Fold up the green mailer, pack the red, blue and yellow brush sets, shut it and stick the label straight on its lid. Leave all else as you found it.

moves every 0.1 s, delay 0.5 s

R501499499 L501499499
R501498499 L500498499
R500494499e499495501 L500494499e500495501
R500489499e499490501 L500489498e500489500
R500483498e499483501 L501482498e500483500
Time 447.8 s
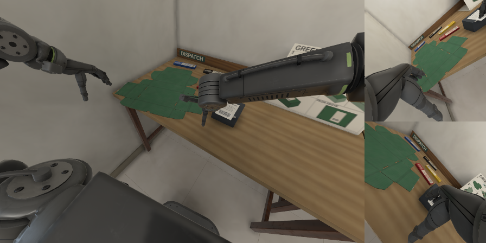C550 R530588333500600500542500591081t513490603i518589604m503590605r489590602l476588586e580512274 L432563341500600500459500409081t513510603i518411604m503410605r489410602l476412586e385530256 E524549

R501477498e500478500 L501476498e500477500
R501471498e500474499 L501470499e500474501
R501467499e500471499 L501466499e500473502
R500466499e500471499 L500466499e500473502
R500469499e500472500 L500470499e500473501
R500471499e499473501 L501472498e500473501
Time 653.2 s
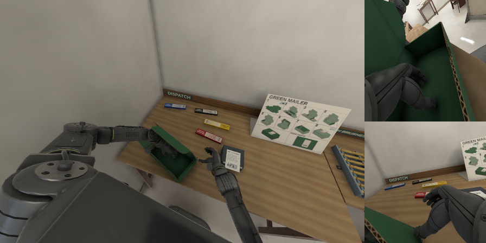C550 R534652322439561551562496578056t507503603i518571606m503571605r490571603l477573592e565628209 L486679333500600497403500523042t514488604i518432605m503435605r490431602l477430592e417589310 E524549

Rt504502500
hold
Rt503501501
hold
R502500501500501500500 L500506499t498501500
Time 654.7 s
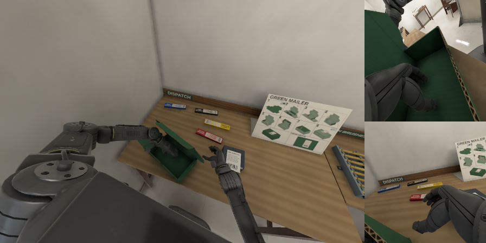C550 R541651324443562554567497574050t513508605i518571606m503571605r490571603l477573592e566628208 L487677332501600498406502534047t513491604i518431605m503430605r490430602l477428592e417589309 E524549

L506510497503511499500
L503514498501506500500
L502512499497503503500
L501508500494501506500
R500501500 L501507500490500508500
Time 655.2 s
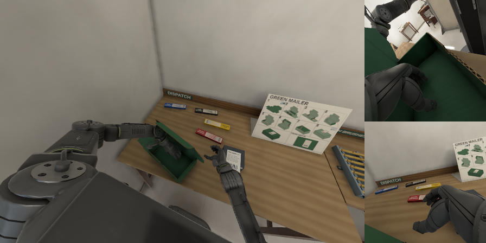C550 R542651325443562555568497574050t513508605i518571606m503571605r490571603l477573592e566628209 L491676331505600503420502559048t512491604i518430605m503430605r490430602l477428592e422590312 E524549

L500507501490500508500
L500507500492500506500t500498501
Lm500500501
hold
hold
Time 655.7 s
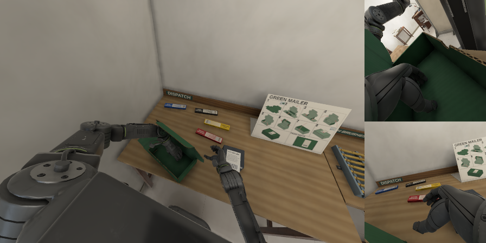C550 R542651325443562555568496574050t513508605i518571606m503571605r490571603l477573592e566628210 L492679332502600501424501565049t513492604i517431605m503430605r490430602l477428592e426593315 E524549

L498507499t499497500
hold
Lm500499502
R500500499 L498507499498500501500t499496501
R499500498 L499507499497500502500
R498500497 L499508499496500503500m500500502
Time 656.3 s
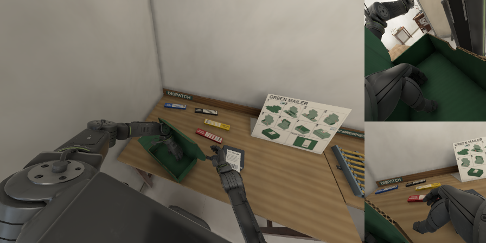C550 R542651325443562555568497574050t513508605i518571606m503571605r490571603l477573592e565628210 L493679332495600493424501565049t513492604i518430605m503430604r490430602l477428592e431593316 E524549

R496501495499501500500 L499508499496500503500
R490501490e493500491 Lt500493499i500504500m500501500
R483501485 L498508499498500502500t500483498i500509500m500504500
R477502484500500500500 Lt501471494i500515498m500508499
R472502486 L499508498
R469501494t500498500 Lt501484497i500503500m500506500
R468500503t500495500 Lt499517503i500490502m500503502r500502500l500503500
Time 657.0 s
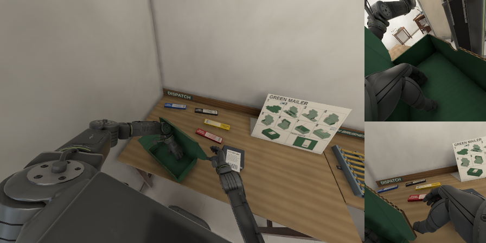C550 R541651324444562555568497573050t513508605i518571606m503571605r490571603l477573592e565628209 L493678332493599490424501565049t513492605i518430605m504431605r490430602l477428592e432594317 E524549

R469500513t500493500 Lt499525504i500486501m499498502r499498501l500499500
R473499518t500493500 Lm499497503r499497501l500499500
R481499516t500493500 Lt499518502i500493500m499496503r499496501
Rt501494500 Lt499517501i500498500
R496500505t502496500 Lt499517500m500495502r500497500
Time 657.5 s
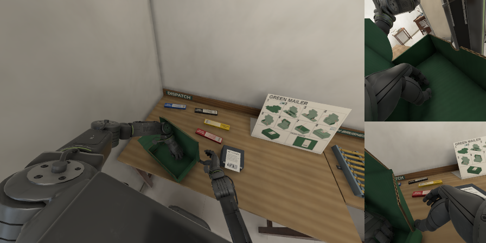C550 R532652319444562555568497573046t513513604i518571606m503571605r490571603l477573592e557628205 L493679332493599489424502565017t514467601i518443604m504433603r490433602l477429592e433594317 E524549

Rt503498500 Lt499517500m500495502r500498500
Lt499516499
Rt504500500 Lt499514500m499494503r500501500
Rt503503500i500498499m500497500r500497500l500497500
R498500502t502506500i500496499m500495500r500495500l500496500 Lt499506500m499494503
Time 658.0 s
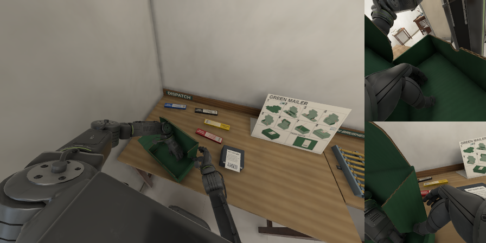C550 R524651324444562555568497573053t510505604i518571606m503571605r490571603l477573592e550629210 L493679332493599489424502565040t513484604i518430605m503432604r489430603l477428592e433594317 E524549

R498499503499500501500i500495500l500496500 Lt500503500m499493503
R497499504t502506500i500495500m500495500r500495500l500496500 Lt500499500
R498499504t502506500i500495500m500495500r500495500l500496500 Lt500497500
R498498504t502506500i500495500m500495500r500494500l500496500 Lt500495500
R498498504499501501500i500496500m500495500r500494500l500496500 Lt500494500m499493503
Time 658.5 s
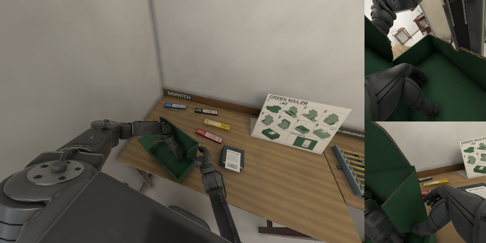C550 R524652324444562555568497573052t511505604i518570605m503569605r490570603l477571592e549629210 L493679332493599489424502565056t512499604i518430605m503432604r489429603l477428592e433594317 E524549

R497498504t502506500i500496500m500495500r500494500l500496500 Lt500492500
R497499504i500496500m500495500r500494500l500496500 Lt501491500
R497498504499500501500t503505500i500496500m500495500r500494500l500496500e504500506 Lt501491500
R497498503t503506500i500496500m500495500r500494500l500496500e507500507 Lt501491500
R498498503499500501500t503500500i500496500m500495500r500494499l500495500e509500507
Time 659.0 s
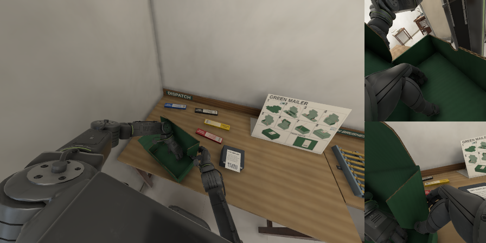C550 R523651326443562554568498573039t510510604i518562605m503562605r490562603l477565592e549629211 L493679332494599489424503565056t512499604i518430605m503431605r489429603l477428592e434594317 E524549

R497498503i500496500m500501500r500499499l500494500e508500507 Lt500493500m499494503
R497499503499500501500i500496500l500494500
R498499502i500496500m500502500l501494500 Lt500494501
Rt503503501i499500500m500499500l501497500 Lm499493504
R499499501t504511500i499497499m500496499r500499500
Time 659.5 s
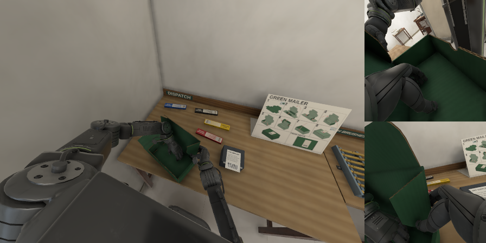C550 R522651327443562554568500573030t510514604i518556605m503555605r489554603l476559592e549629213 L493679332494599489424503565050t513493604i518430605m503430605r489429603l477428592e434594317 E524549

hold
R500500501499500501500t503510499i500495499m500496499l500498500 Lt500497500m499493503
R502500503496500504500t502509499i500493499m500496500r500498500l500497500
R504500505492500508500t502510498i500492498m500495499r500498499e515500514 Lt500499499
R505500506489500510500t501511498i500493498m500495499r500499500l500497500e524499520 Lm499493502
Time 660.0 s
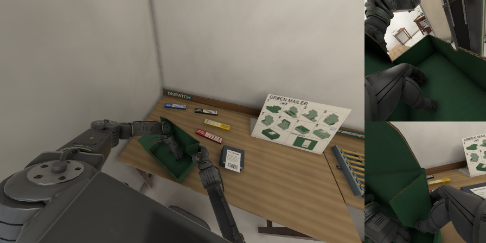C550 R521650328442562553568501573028t510513604i517553605m503554605r490553602l477551592e552629215 L493679332494599489424502565046t513489605i518430605m503431606r489429603l477428592e434594317 E524549

R506501507488500511500t501513498i500493498m500495499r500499500e530498523
R507501507488500510500t501513497l500498500e532496524 Lt499502500m499492502
R506501506488500510500t501513497i500494499m501496499l500498500e532494524 Lt499503500
R507502506488500510500t501513497i500493499m501495499r500499500l500497500e530493523
R507502506488500510500t501512497i500493498m500495499r500498500e525493521 Lt499504500
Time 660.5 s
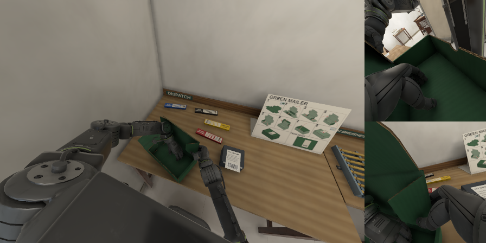C550 R522650329439561550568508573018t511519604i517549605m503550605r489551602l477548592e553629217 L493679332494599489424503565045t513488605i518430605m503431606r489429603l477428592e434594317 E524549

R507502506488500510500t501513496i499493498m500494499l500497500e524492521 Lt499505501
R507503505489500509500t500515495i499493497m500494498r500498499l500497500e523491519 Lt499505501
R506502504492500507500t501517494r500498499 Lt499506501m499491503
Rt501519493i500493497m500494497l500497499 Lt499507500
Rt501521492i500492497m500493497
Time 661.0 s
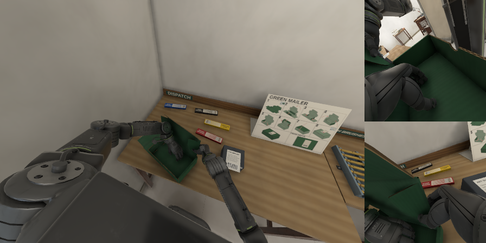C550 R523651331430559541565529570004t511527603i518542604m504545604r489550602l477545592e565627225 L493679332494599488424503565045t513488604i518430605m503431605r489429603l477428592e434594317 E524549

Rt501522492 Lt499508500
Rt502523491i499491497m501492497
Rt502525490i498490496m502491496r500499500 Lt500506500
Rt502526489i498489495m502489495
Rt502527488i498488494 Lm500490502
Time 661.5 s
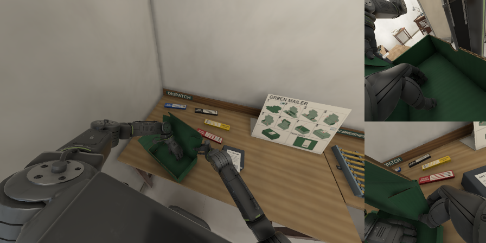C550 R525651332424556534562543566002t510527604i517540604m503543604r489548601l477540592e572625232 L493679332493599489424502565045t513489605i518430605m503431605r489429603l477428592e434594317 E524549

hold
Rt503528487i499487494r500499500 Lt500503500
Lt500502500
hold
Lt500501500m499490502
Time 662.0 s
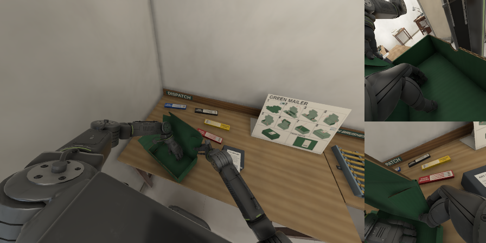C550 R525651332424556534562544566001t510527604i517540605m505543605r489547601l477540591e572624232 L493679332494599489424503565050t512493605i518430605m503431605r489429603l477428592e434594317 E524549

hold
Ri499488494r500498500
Lt499500500
hold
R500501499501500499500
R498500497506500495500t502529487i499489495r501498499 Lt500499500
R495499494511500490500
R493498491515500487500
R492498490516500485500i500487494 Lt500499500m498491503
R491499490517500485500 Lt500498500
R492499490516499486500 Lm498492503
R494500493512499490500e492503486
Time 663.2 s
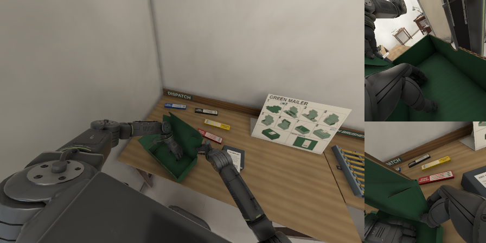C550 R525651332425556535562542566001t510527604i517540605m505542605r489545601l477540591e572625231 L493679332493599489424502565050t513493604i518430605m504430605r489429603l477428592e434594317 E524549

Re497502493
Rt501527488i499485493m500489494 Lt500497500
R498501498501500499500
Lt500496500
R499501498
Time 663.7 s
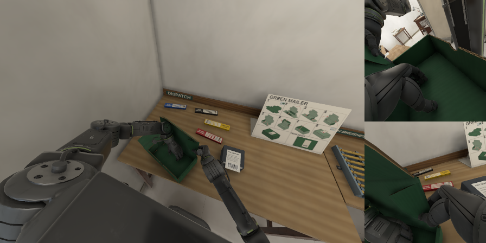C550 R523650329437561547568515572001t510528604i517540605m505542605r490545601l477540591e567627224 L493679332494599489424502565050t512493604i518430605m503430605r489429603l477428592e434594317 E524549

Rt500526487i498486493m503490494 Lt501496500m499492502
Rt500519492i498490496m503492496 Lt501495500
Rt500506498i500497499m501498499r500499500
R499501498500500499500t500499500i501500500m499500500r500501500l500501500 Lm499493503
Rt500498500i501500500m498501499r500501500l500502500 Lt501495500
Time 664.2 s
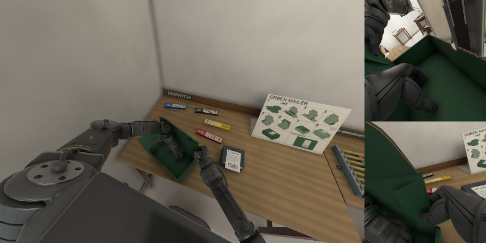C550 R522650329440562551568506573001t511529604i518541605m501543606r490544601l477540591e566627222 L493679332494599489424503565050t512493604i518430605m503430605r489429603l477428592e433594317 E524549

R498501498501500499500t499498500i500501500m499501499r500502500l500503500
R499501497t499498499i500502500m499502499r500503500l500503500 Lm499493503
R501502497t500496500i500508500m499508500r500507500l499508500
R502502496t501491500i500517498m501516500r500511500l499514501 Lt500496500
R503502496t502485500i499521497m501516499r499514501l499518501
R504501496t502479499i499522497m501515499r500517501l500520501
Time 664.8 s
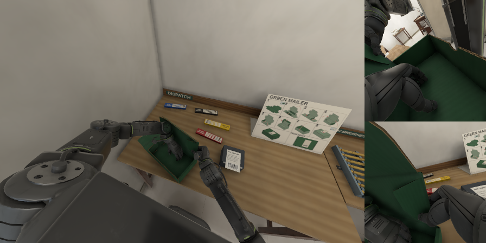C550 R522650328440562551568506573005t511526604i518543606m501545606r490546601l477540591e566627222 L493679332493599489424502565049t513492604i518430605m503429605r489429603l477428592e433594317 E524549

R504501496t503479498i499514500m502512500l501517500
R504502496t502483498i500506501r501509500 L499508498502500500500
R504502496t501494499r500504500l501506499 L499508497504500499500m499493503
R504502496t499504501 L498508497505500497500t500497501
R505502495t499508502r500501500 L498508497506500497500
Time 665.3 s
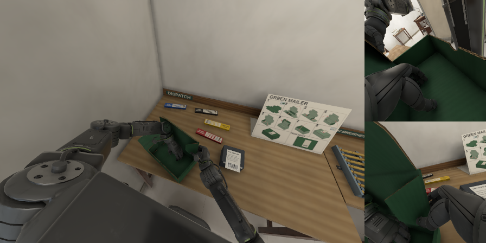C550 R522650327441562552568505573030t511516604i518558605m501559606r489557602l476554592e566628220 L493679332494599489424503565048t513490604i518430605m503430605r489429603l477428592e434594317 E524549

R509502492 L498508498506500497500
R515501487t500504501 L499508497506500496500t500498500
R525500480 L499508497505500496500t500499500
R531500477t500503500e530492476 L499508498505500496500m499494501e495500497
R525500481t500504500e525493481
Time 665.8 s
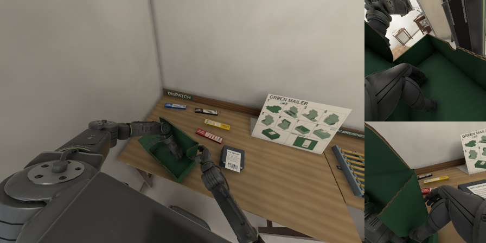C550 R524651326441562552568505573060t513498603i518571605m503570605r489571602l477572592e568627218 L493679332497600492424503565047t513490605i518430605m503430606r489429603l477428592e431594316 E524549

R515500489t500505500e516495490 Lt499500499
Re506498496
Lm499494500
Lt499500500
Lt499501501m500495501
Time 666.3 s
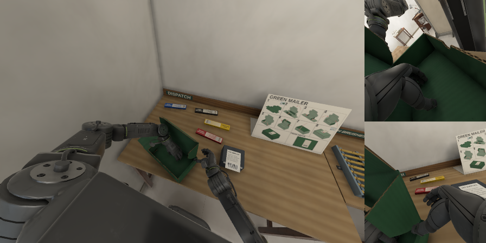C550 R530651320441562552568505573055t513503605i518571605m503570605r490571602l477573592e573626212 L492679332502600500425502566047t513489605i518430605m503430607r489429603l477428592e428593314 E524549

hold
Lm500496501
R512499499500496498500 L500502498499497500500t499504501i500498500m499494500r500498500l500499500
R529496496499489494500 L500493497498492500500t499505500
R545493492499484491500 L500489496498487500500t499505500l500499500
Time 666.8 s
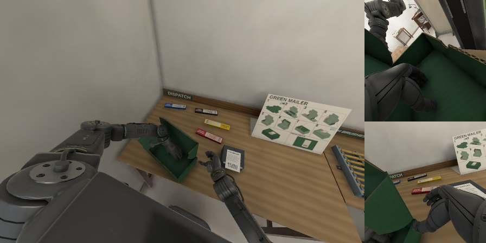C550 R534651317441562552568505573050t513508605i518571605m503570605r490571602l477573592e577625210 L492679332503600501425502566047t513489604i518430605m503429606r489429603l477428592e427592314 E524549

R554491489499481489500 L500487496498484500500m500501500l500499500
R558490487499480489500 L500490494498482500500t500501500m501504500
R558489487499479489500 L500494493497480500500t501499500
R559490488498479489500 L499496493497477500500m501503499
R559490489498479488500 L499498494496475501500
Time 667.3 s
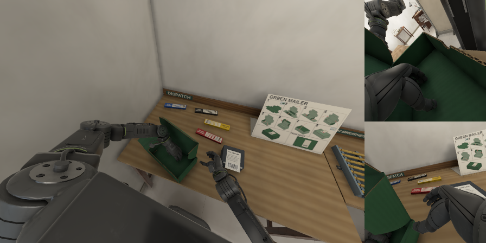C550 R537651316440563549566504575050t513508605i518571605m503570605r490571602l477573592e581624209 L492679331503600501423501564052t512491605i518429605m503425606r489428603l477427591e426592314 E524549

R559490489498479488500e552426514 L499498494497474501500t500499500m500501500
R559490489499479488500 L500498494496474501500
R556490489499482490500 L500498493497476501500
R549491490499485491500 L500498494497480500500
R543492492499488492500e517447515 L500498495498483500500
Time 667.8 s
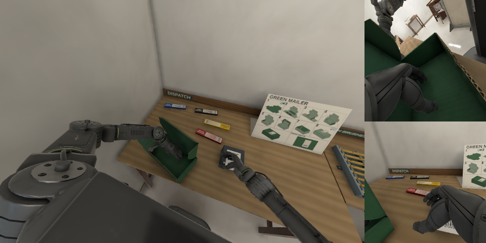C550 R558648311439573531542497591050t513508605i518571605m503571605r490571602l477573592e609605211 L492675329502600498410503543053t513494604i518429605m504427605r489428603l477426591e419589312 E524549

R541493493499488492500e509468505 L500499496498485500500e496494501
R544493493499486491500e504487494 L499499497
R548491491499482490500e501498488
R551490489500479490500e501499490 L500499498500498500500
R554489488500478489500e501498495
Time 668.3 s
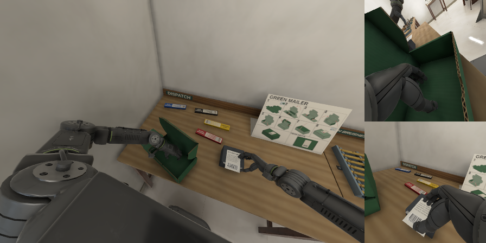C550 R579645306445582513515495599050t513508605i518571605m503571605r490571602l477573592e626577216 L492675327501600494401502510052t513493604i518429605m504428605r489428603l477426591e414587309 E524549

R554489488500478489500
R551490489499480489500
R536493491499486492500
hold
R507498497
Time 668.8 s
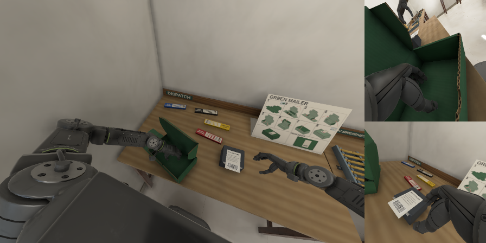C550 R600643302456590499491497600050t513508605i518571605m503571605r490571602l477573592e629569214 L492674326502600493400502497052t513493604i518429605m504428605r489428603l477426591e413585310 E524549

hold
hold
hold
hold
hold
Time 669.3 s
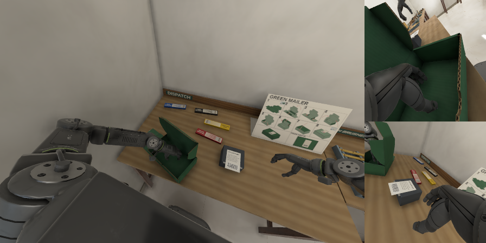C550 R616640298467594490471499596050t513508605i518571605m503571605r490571602l477573592e629568214 L492674326502600493400502496052t513493604i518429605m504428605r489428603l477426591e413585310 E524549

R499499499 L498500500
hold
hold
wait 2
L500500499
Le498509492
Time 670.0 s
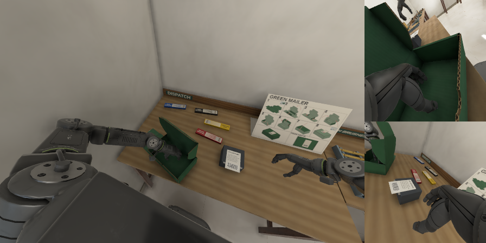C550 R616640298468594490470500595050t513508605i518571605m503571605r490571602l477573592e629568214 L491674326502600493400502496052t513493604i518429605m504428605r489428603l477426591e413585310 E524549

Le496517484
Le494523477
Le495526473
Le497528471
Le499530469
Le502532467
Le506534464
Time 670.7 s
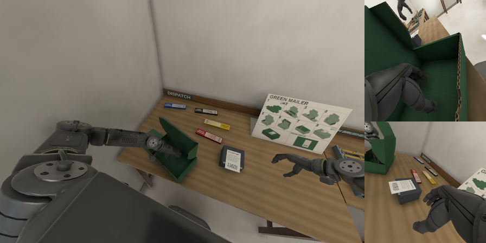C550 R616640298468594490470500595050t513508605i518571605m503571605r490571602l477573592e629568214 L491674326502600493400502496052t513493604i518429605m504428605r489428603l477426591e412587308 E524549

Le511535462
Le516536460
Le522537459
Le528538458
Le533535460
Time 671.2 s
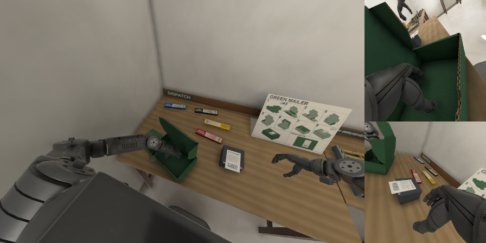C550 R616640298468594490470500595050t513508605i518571605m503571605r490571602l477573592e629568214 L492674326502600493400502497052t513493604i518429605m504428605r489428603l477426591e411601294 E524549

Le527525471
hold
hold
hold
hold
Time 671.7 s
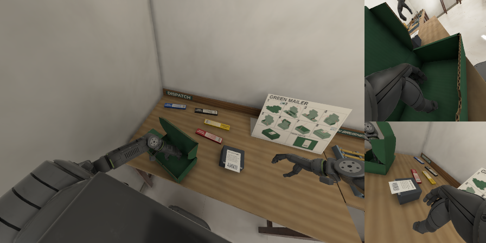C550 R616640298468594490470500595050t513508605i518571605m503571605r490571602l477573592e629568214 L492674326503600493400502497052t513493604i518429605m504428605r489428603l477426591e417612281 E524549

hold
L489479503498492500500t500495500i500506500m500505500r500505500l500506500
L480459506495485499500t500489500i500511500m500511500r500510500l500511500
L472449507493478498500t500494500i500503500m500502500r500507500l500506500
L469452504492476498500t501481497i500509499m500504499r500506500l500504500
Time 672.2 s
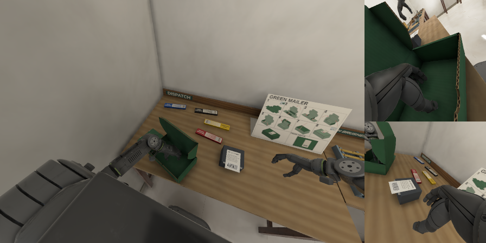C550 R616640298468594490470500595050t513508605i518571605m503571605r490571602l477573592e629568214 L491675326502600493400502496052t513493604i518429605m504428605r489428603l477426591e423619273 E524549

L470463500492475498500t500499500i500503500m500504500l500502500e470482487
L472473497492476497500t500495500m500504500r500503500e472483484
L473481494492476497500t501484495i500510498m500508498e477485479
L472485491492477496500t500499500i500501500m500501500l500501500e483489473
L470490487491476496500t500505501i500498501
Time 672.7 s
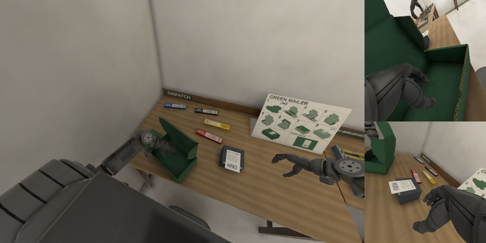C550 R616640298468594490470500595050t513508605i518571605m503571605r490571602l477573592e629568214 L484662328505599488403502477036t513483604i518436605m504434605r489436603l477435592e416615270 E524549

L469494484491477496500m500498501
L476497487493483497500
hold
hold
hold
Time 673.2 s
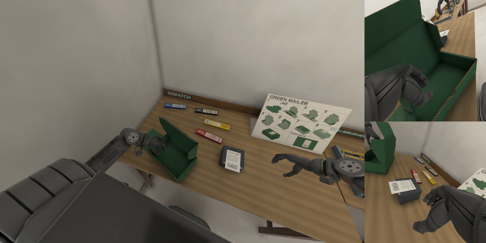C550 R616640298468594490470500595050t513508605i518571605m503571605r490571602l477573592e629568214 L474653326515597480416502446022t513475603i518442605m504440605r489439603l477437592e407609261 E524549

hold
hold
hold
hold
L500500500 B500500502
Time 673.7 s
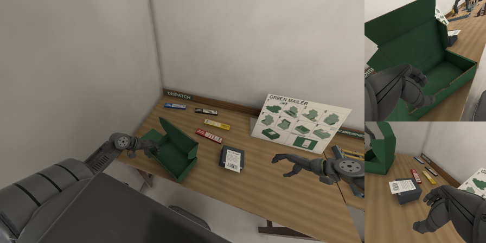C550 R616640298468594490470500595050t513508605i518571605m503571605r490571602l477573592e629568215 L468652323521595477425500434030t513482605i518439606m504439605r489439603l477437592e405608255 E524549

L501500500 B500499503
L502500501500501500500 B500499504
L504499501 B500499505
L504499501500502500500 B500499506
L504500502500502500500 B500498507
L505500502500502500500 B501498509
